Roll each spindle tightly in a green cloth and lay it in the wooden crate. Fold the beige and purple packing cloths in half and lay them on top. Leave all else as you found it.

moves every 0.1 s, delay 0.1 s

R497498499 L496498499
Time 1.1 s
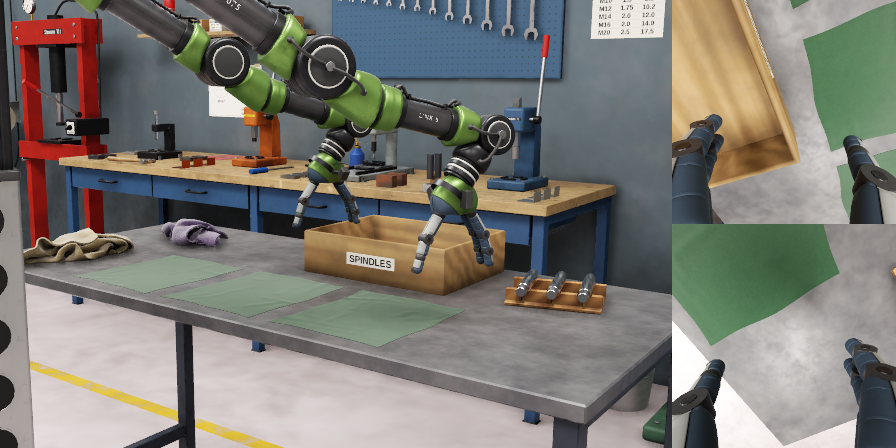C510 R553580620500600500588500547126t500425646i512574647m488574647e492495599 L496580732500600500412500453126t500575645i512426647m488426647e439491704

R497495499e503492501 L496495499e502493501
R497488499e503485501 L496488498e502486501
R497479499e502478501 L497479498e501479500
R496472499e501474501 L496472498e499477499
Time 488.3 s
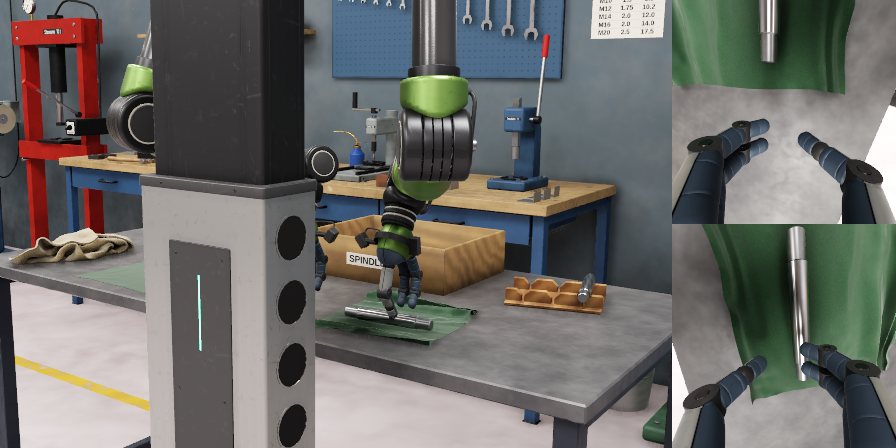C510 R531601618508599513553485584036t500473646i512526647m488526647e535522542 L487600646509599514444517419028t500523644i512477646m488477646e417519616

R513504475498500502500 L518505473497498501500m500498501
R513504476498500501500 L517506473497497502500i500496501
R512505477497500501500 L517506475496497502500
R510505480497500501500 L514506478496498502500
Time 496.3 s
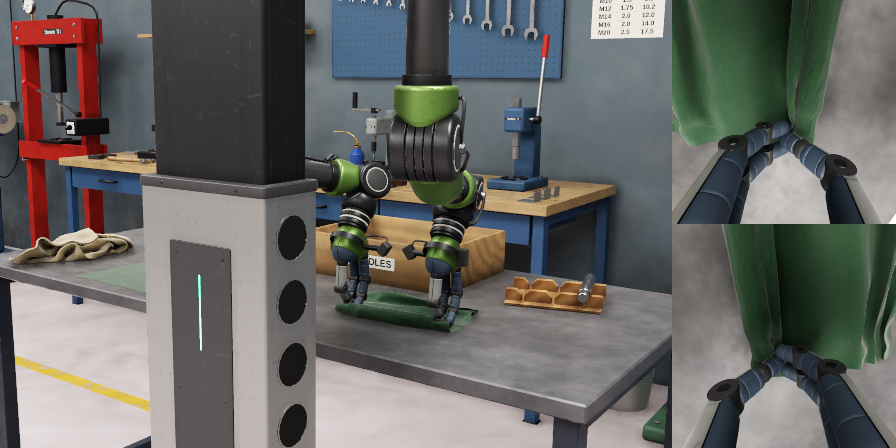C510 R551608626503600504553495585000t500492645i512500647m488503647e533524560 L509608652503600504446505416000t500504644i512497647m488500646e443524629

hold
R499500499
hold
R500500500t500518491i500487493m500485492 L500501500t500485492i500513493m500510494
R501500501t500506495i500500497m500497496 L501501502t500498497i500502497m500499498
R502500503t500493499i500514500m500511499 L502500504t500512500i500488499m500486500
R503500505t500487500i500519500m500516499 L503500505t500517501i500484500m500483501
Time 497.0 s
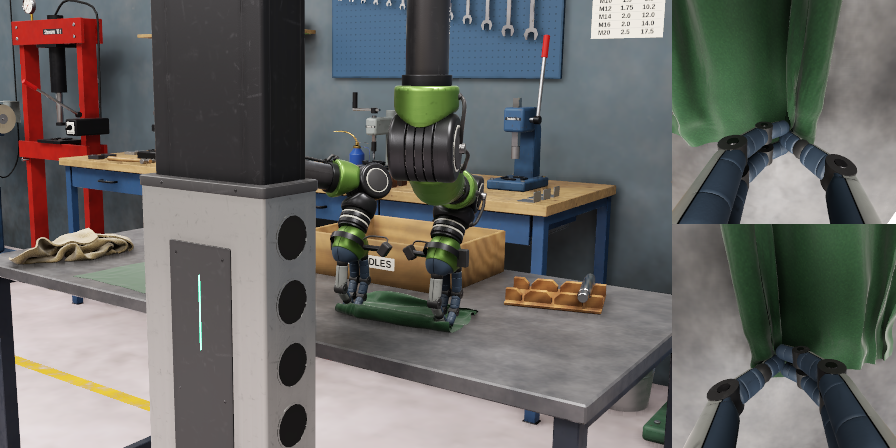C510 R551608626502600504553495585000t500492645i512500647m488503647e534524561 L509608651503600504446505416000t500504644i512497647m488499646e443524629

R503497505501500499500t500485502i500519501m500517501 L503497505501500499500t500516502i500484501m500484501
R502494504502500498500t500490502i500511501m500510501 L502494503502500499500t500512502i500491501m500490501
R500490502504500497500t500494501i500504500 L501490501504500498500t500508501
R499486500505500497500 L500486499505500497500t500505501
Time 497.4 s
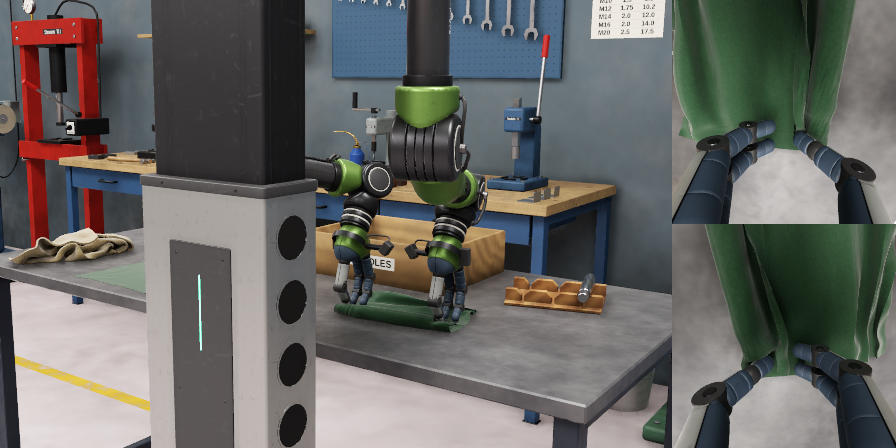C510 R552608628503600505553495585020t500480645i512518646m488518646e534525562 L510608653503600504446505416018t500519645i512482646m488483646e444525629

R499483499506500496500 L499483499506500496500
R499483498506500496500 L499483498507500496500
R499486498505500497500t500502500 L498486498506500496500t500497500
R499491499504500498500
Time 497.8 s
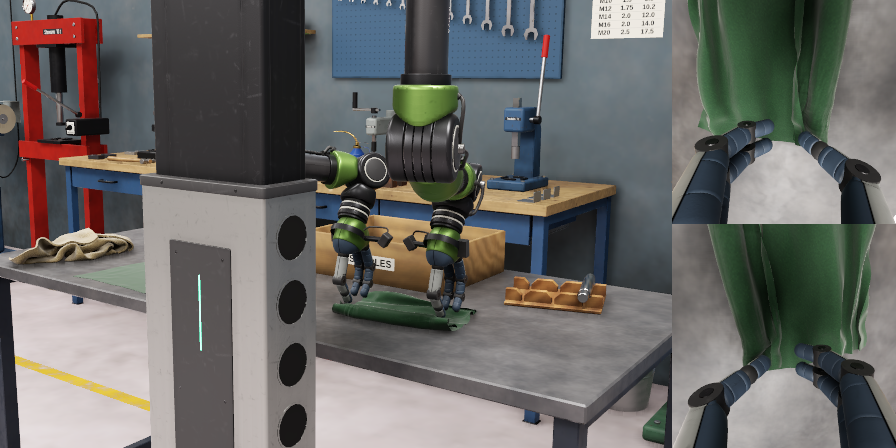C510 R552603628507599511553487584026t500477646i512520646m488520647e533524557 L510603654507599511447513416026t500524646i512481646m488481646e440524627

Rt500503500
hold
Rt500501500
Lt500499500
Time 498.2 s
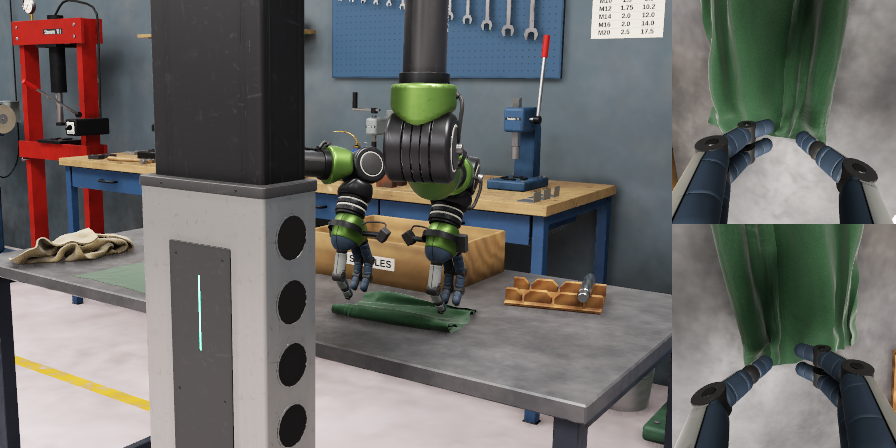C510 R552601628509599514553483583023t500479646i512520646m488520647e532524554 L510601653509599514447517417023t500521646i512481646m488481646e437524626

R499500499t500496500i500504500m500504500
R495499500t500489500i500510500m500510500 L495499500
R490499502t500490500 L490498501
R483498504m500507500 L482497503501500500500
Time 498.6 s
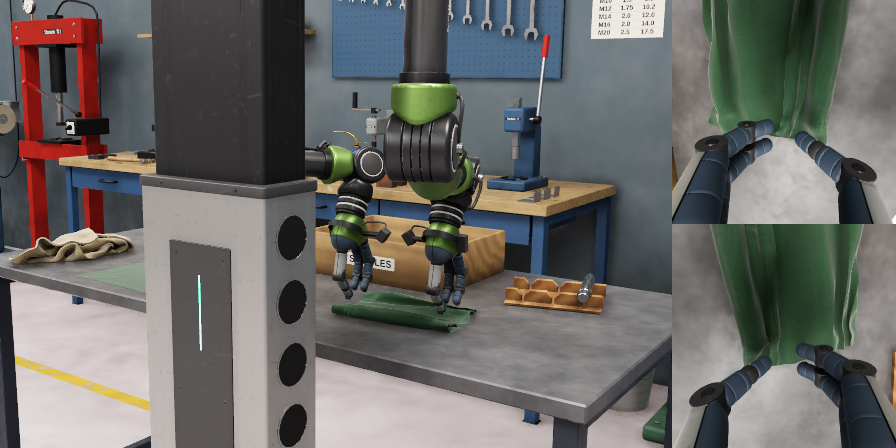C510 R552601628509599514553483583030t500476646i512523646m488523647e532524554 L510601653509599514447517417022t500521646i512481646m488481646e437524626

R477498506501500499500 L476497504501500499500
R471497508 L470496505502501499500
R467497508501499499500 L467496506
R465498508 L465496508502502499500
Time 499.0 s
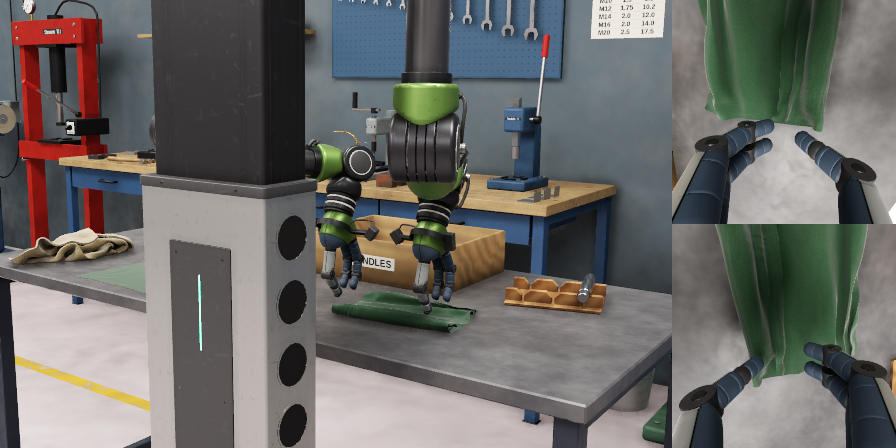C510 R547600630509599514552483583043t500469646i512529646m488529647e533524554 L505600655509598514447517417022t500521646i512481646m488481646e432523623

R465500507 L466498509
R466502505500500501500 L468499509502502499500
R469503504499500501500 L472499509501502499500
R475503503 L477500507501502500500
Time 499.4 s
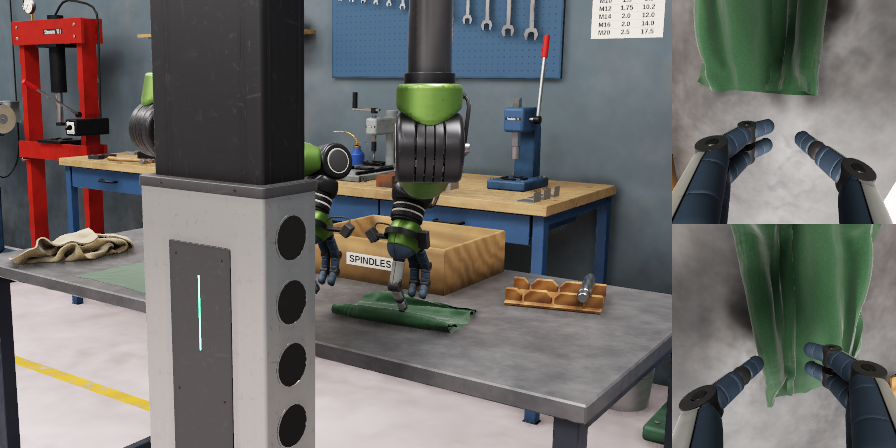C510 R535600632510598515552482584043t500469646i512530646m488530647e534524555 L493599658511598516446519418022t500521646i512481646m488481646e426521617

R481502502 L482500505501502500500
R488502500 L489500503
R494501500500500501500
hold
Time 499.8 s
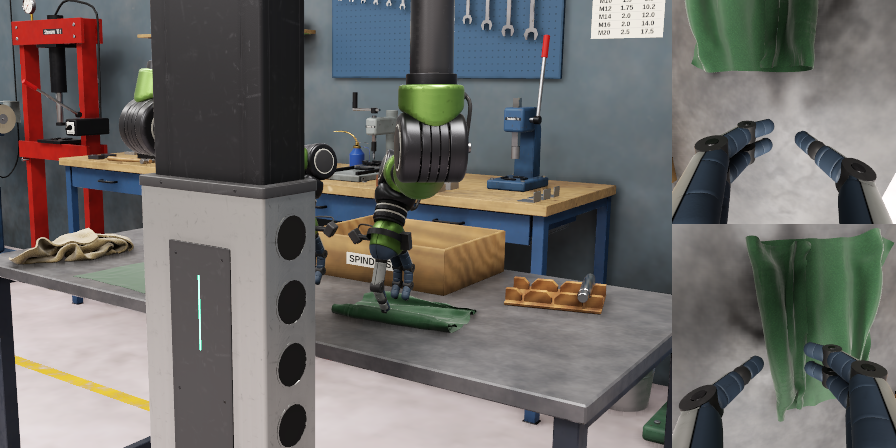C510 R528601633510599514552483584043t500469646i512530646m488530647e535524556 L486599660512598516444520420022t500521646i512481646m488481646e424520612

hold
hold
hold
R500503500499499501500
R501506500498498501500
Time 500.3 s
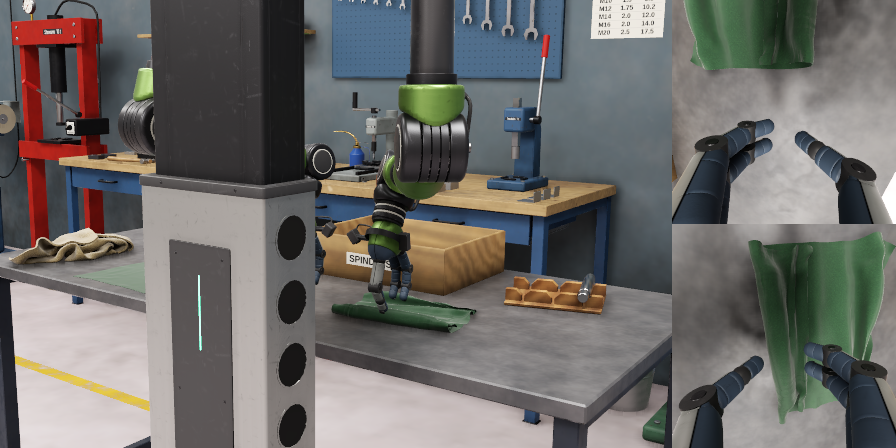C510 R527601634509599514552483584043t500469646i512530646m488530647e535524556 L486599660512598517444521420022t500521646i512481646m488481646e424520612

R501511500
R501513500498499501500
R500515500
R500514499
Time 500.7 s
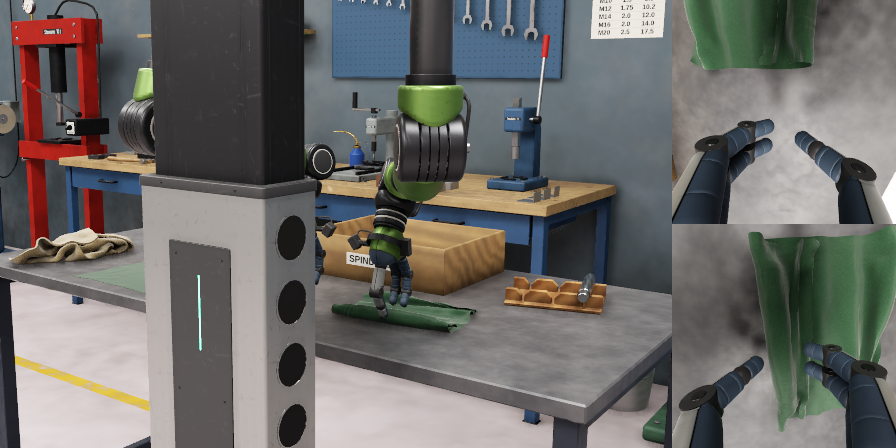C510 R527605634507599512551486585043t500469646i512530646m488530647e535524559 L486599660512598517444521420022t500521646i512481646m488481646e424520612

R499511499
R500507499
R500504500
hold
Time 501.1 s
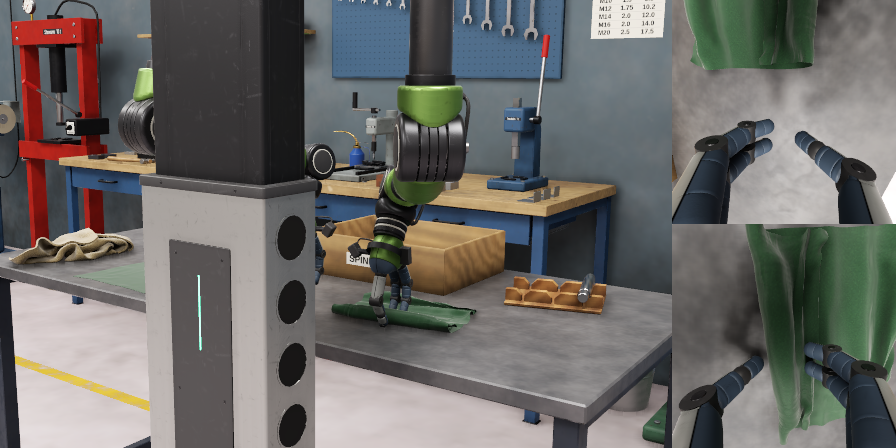C510 R527608634507599511551487585043t500469646i512530646m488530647e535524560 L486599660512598517444521420022t500521646i512481646m488481646e424520612

hold
hold
Rt500505500i500495500m500495500
R500502500
Rm500495500
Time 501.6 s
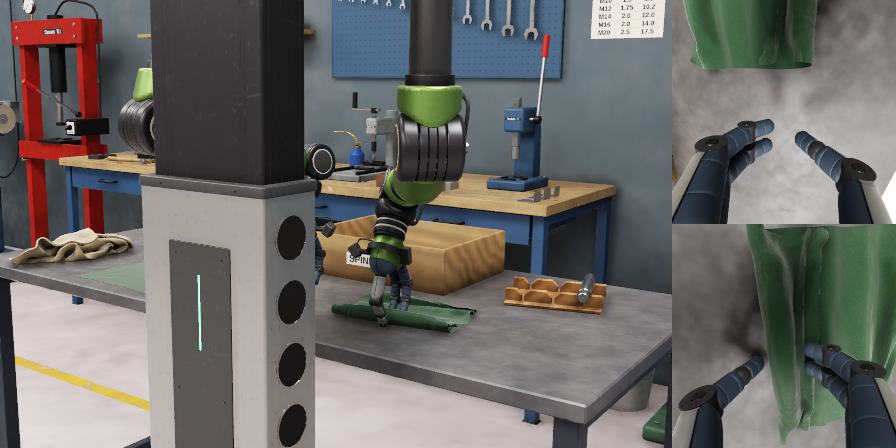C510 R527608634507599511551487585040t500471645i512528646m488528647e535524560 L486599660512598517444521420022t500521646i512481646m488481646e424520612

Rt500505500i500496500m500495500
Rt500505500i500496500m500495500
Ri500496500m500495500
Rt500504500i500496500m500495500
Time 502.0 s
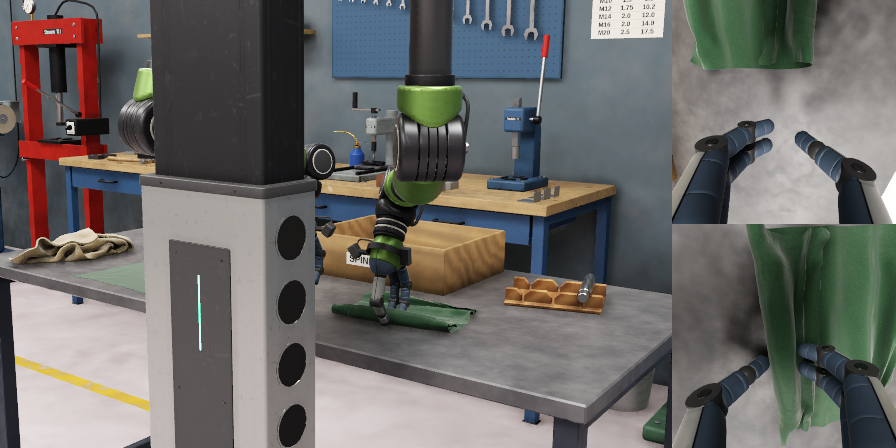C510 R527608634507599511551487585030t500476645i512523646m488523647e535524560 L486599660512598517444521420022t500521646i512481646m488481646e424520612

Rt500504500i500496500m500495500
Rt500504500i500496500m500495500
Rt500504500i500496500m500494499
Rt500505500i500495500m500493499
Rt500501500m500496499
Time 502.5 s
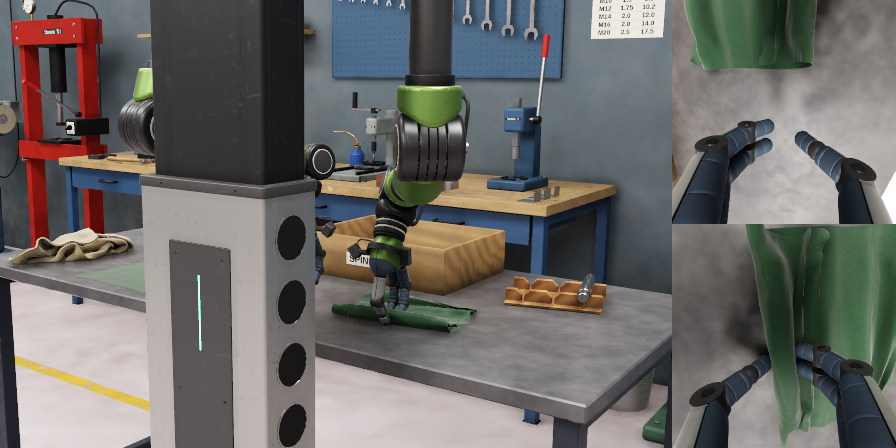C510 R527608634507599511551487585024t500478645i512520647m488520648e535524560 L486599660512598517444521420022t500521646i512481646m488481646e424520612

Rt500500499i500494500m500497499
Ri500493499
Rt500501500i500492499
Rt500499500i500496498
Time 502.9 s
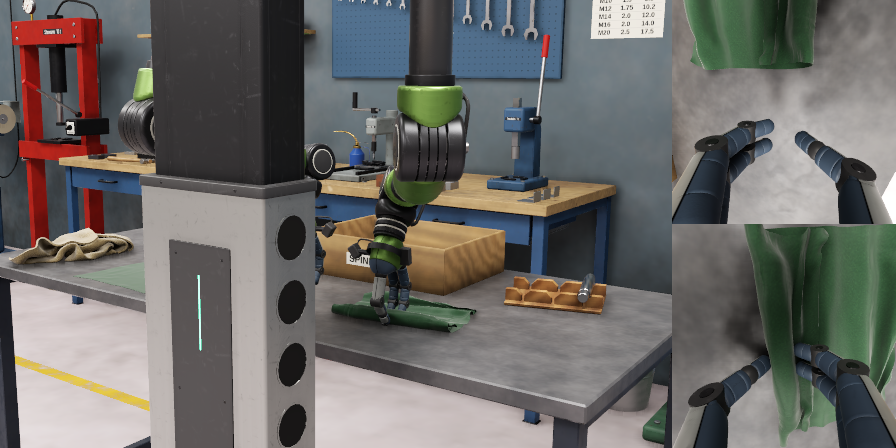C510 R527608634507599511551487585024t500478645i512519648m488519648e535524561 L486599660512598517444521420022t500521646i512481646m488481646e424520612

Rt500510497i500489496m500490497
Rt500521492i500480492m500481493
Rt500529486i500474488m500475489
Rt500529486
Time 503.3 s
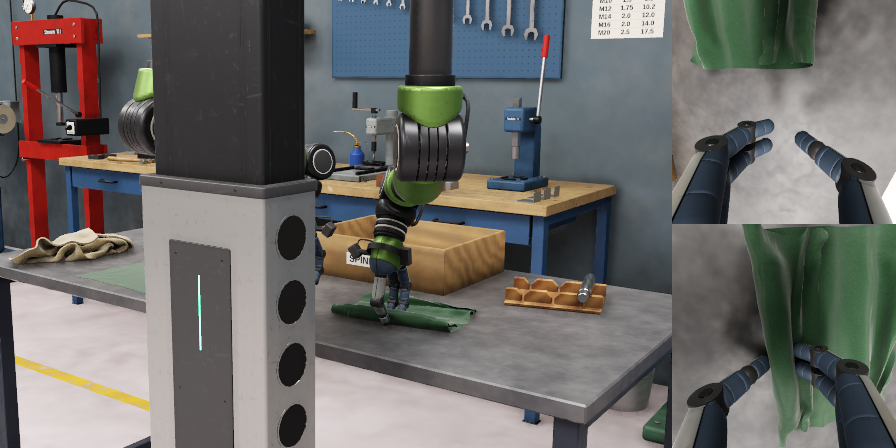C510 R527608634507599511551487585023t500477645i512518647m488518647e535524561 L486599660512598517444521420022t500521646i512481646m488481646e424520612

hold
hold
R500501499t500528487
hold
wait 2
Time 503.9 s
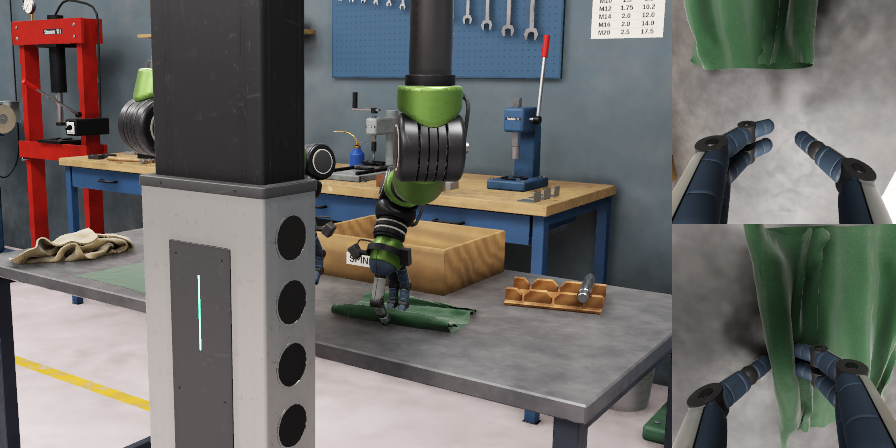C510 R527609634507599512551486585022t500478644i512517647m488518647e535524560 L486599660512598517444521420022t500521646i512481646m488481646e424520612

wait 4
R500498500
R501495501
R502492503
R504488506
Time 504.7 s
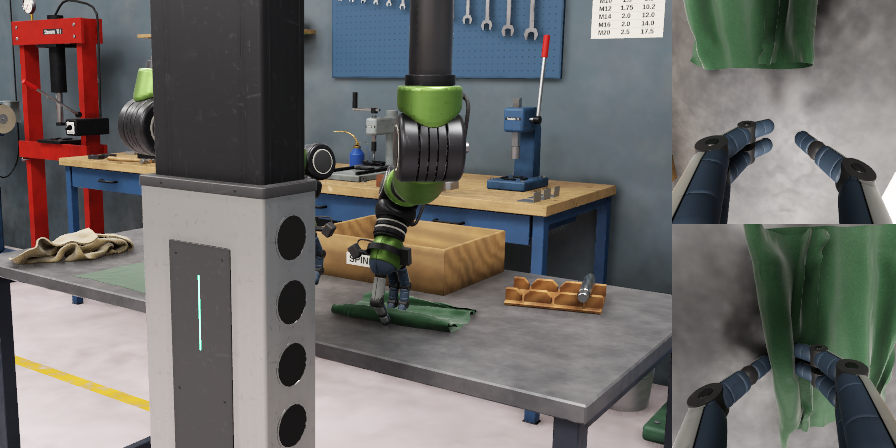C510 R527608634507599512551486585022t500478644i512517647m488518647e535524560 L486599660512598517444521420022t500521646i512481646m488481646e424520612

R505485509
R506484510
R506485510
R505487509
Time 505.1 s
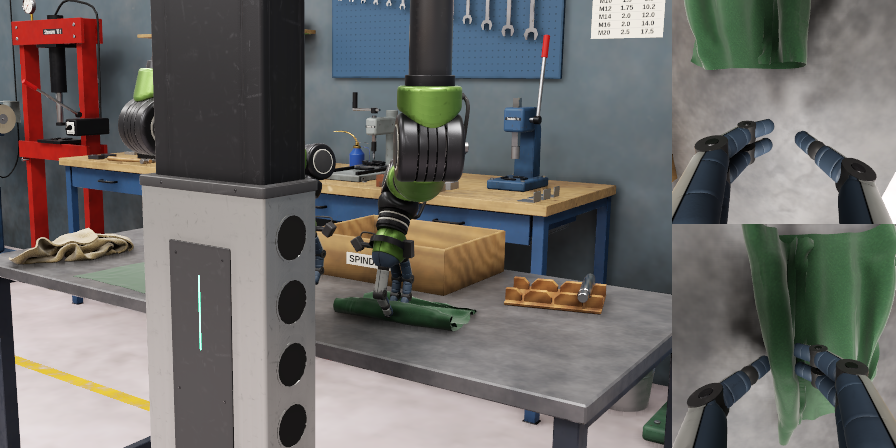C510 R529605636507599511551487585022t500478644i512517647m488518647e535525562 L486599660512598517444521420022t500521646i512481646m488481646e424520612

hold
hold
hold
R500498499
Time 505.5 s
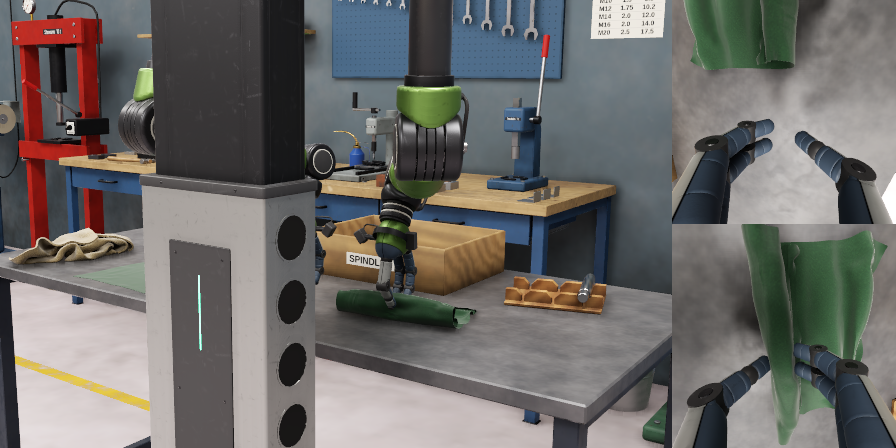C510 R530602639507599512551486585022t500478644i512517647m488518647e535525563 L486599660512598517444521420022t500521646i512481646m488481646e424520612

hold
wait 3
R500500501
R501502502499500501500
R503504505498500501500
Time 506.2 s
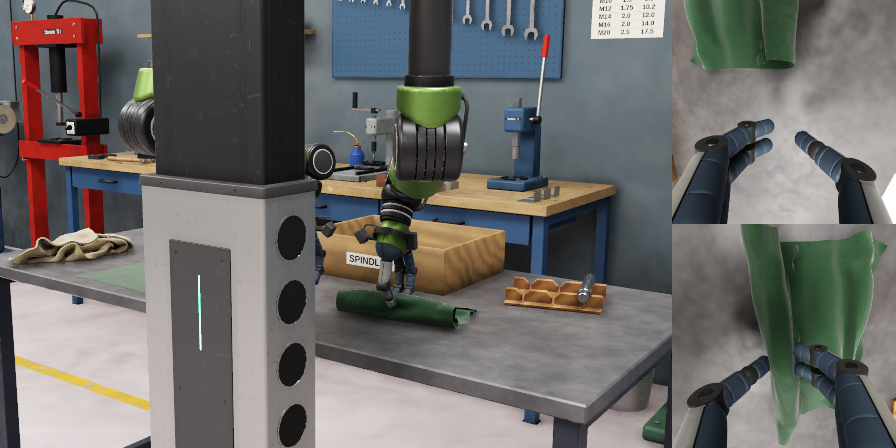C510 R530602639507599511551486585022t500478644i512517647m488518647e535525564 L486599660512598517444521420022t500521646i512481646m488481646e424520612

R505504507497500502500
R505504508
R506504509498500502500
R505503508498500501500
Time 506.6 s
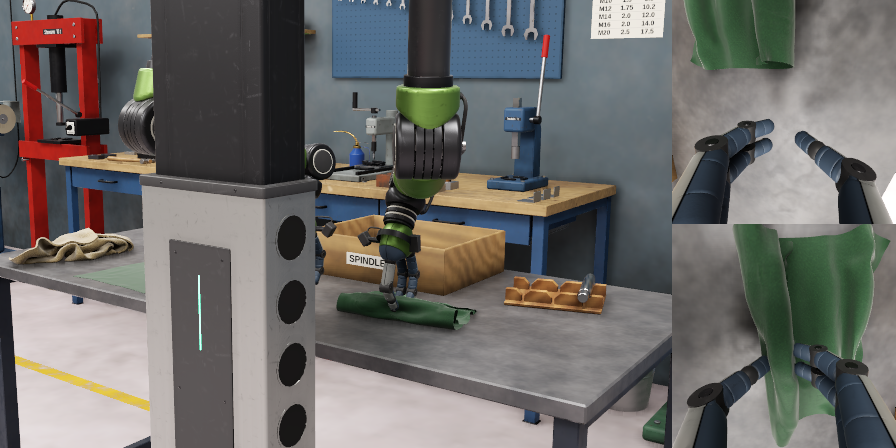C510 R532604642505599509551490586022t500478644i512517647m488518647e535524568 L486599660512598517444521420022t500521646i512481646m488481646e424520612

R504502506498500501500
R502500503
hold
R500499500
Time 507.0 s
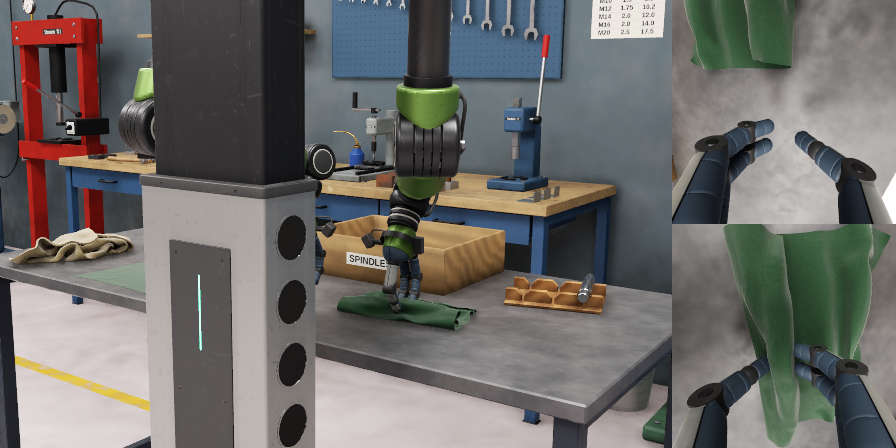C510 R533606644504600507551492586022t500479644i512517647m488518647e535524572 L486599660512598517444521420022t500521646i512481646m488481646e424520612

hold
hold
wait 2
R500500500499500501500
R500502500
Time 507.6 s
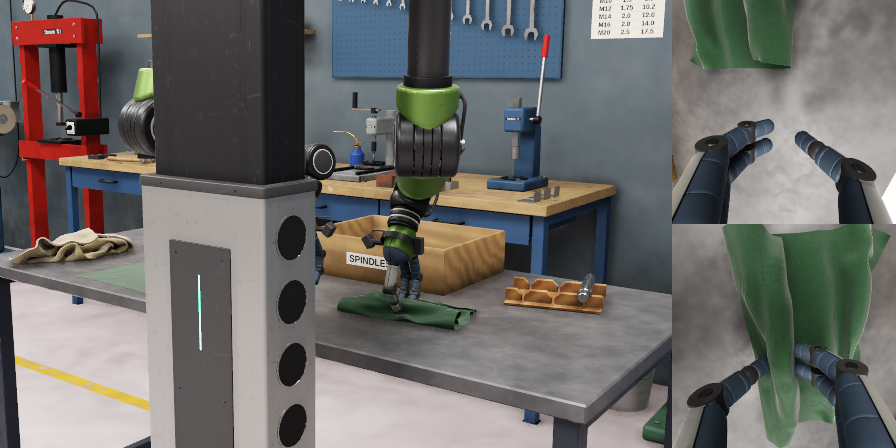C510 R533606644504600507551492586022t500479644i512517647m488518647e535524573 L486599660512598517444521420022t500521646i512481646m488481646e424520612

R500504500498500501500
R500504499498500501500
R500503499498500501500
R500502499498500501500
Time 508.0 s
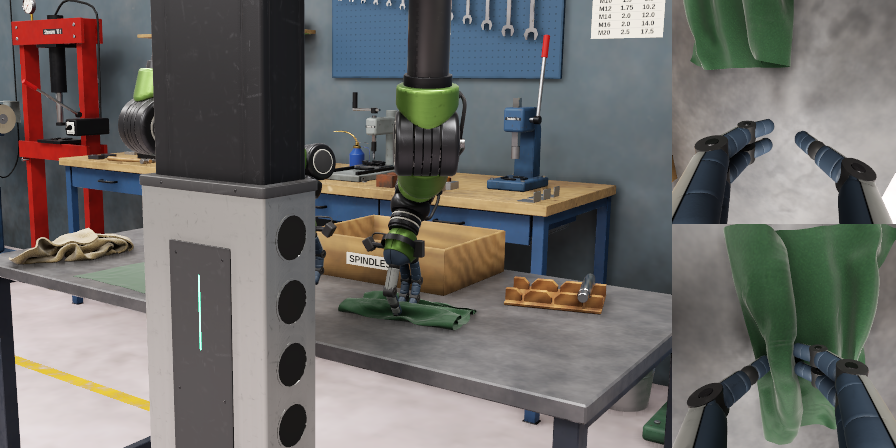C510 R533608644503600504551495586022t500479644i512517647m488518647e535524575 L486599660512598517444521420022t500521646i512481646m488481646e424520612

hold
hold
hold
R500502499t500527488i500475489m500476489
Rt500520492i500483492m500483492
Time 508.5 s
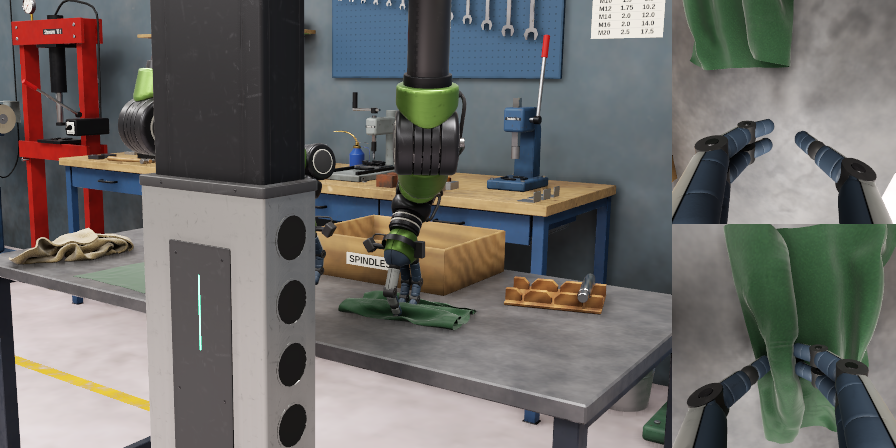C510 R533608644502600503551496586022t500479644i512517647m488518647e536524576 L486599660512598517444521420022t500521646i512481646m488481646e424520612

Rt500506498i500497497m500497497
Rt500496501i500508499m500507499
Rt500494502i500509500m500508500
Rt500493502i500509501m500508501
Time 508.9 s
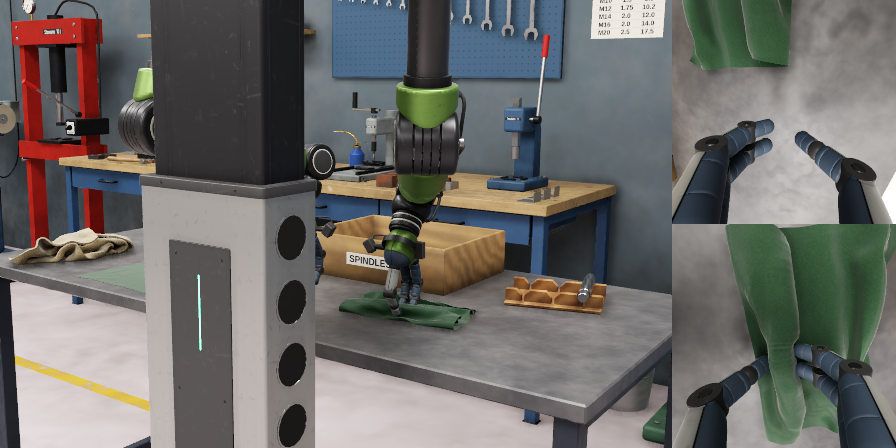C510 R533608644502600503551497586023t500478644i512519646m488519646e536524576 L486599660512598517444521420022t500521646i512481646m488481646e424520612

Rt500494501i500505500m500504500
Rt500495501i500501500m500501500
Rt500497500
hold
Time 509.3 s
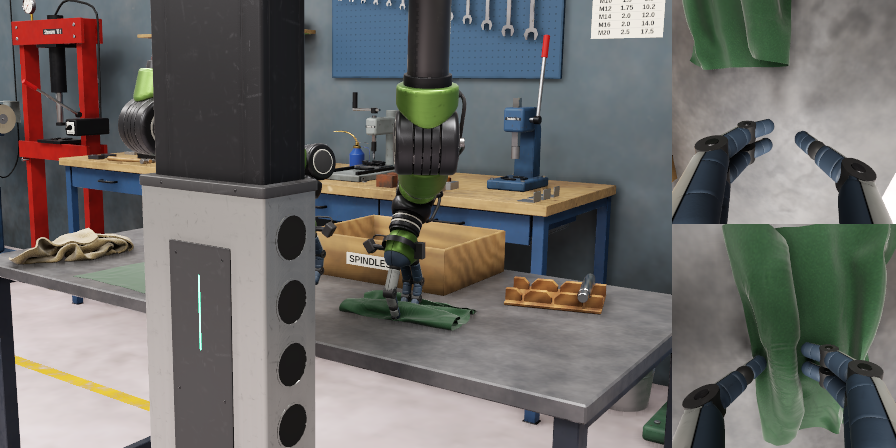C510 R533609644502600503551497586037t500472646i512526646m488526646e536524576 L486599660512598517444521420022t500521646i512481646m488481646e424520612

hold
Rt500499500
hold
R499498499501500500500t500500501
R499495499502500499500
R499490499504500498500t500501500
R499485498507500496500
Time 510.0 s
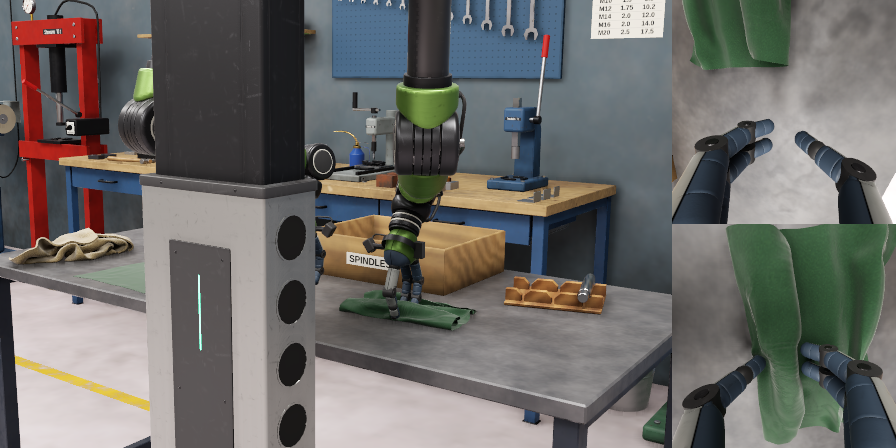C510 R533608644502600504551495586038t500471646i512526646m488526646e536524576 L486599660512598517444521420022t500521646i512481646m488481646e424520612

R499482498509500495500
R499481498510500494500t500501500
R499483498509500495500
R500486499507500496500
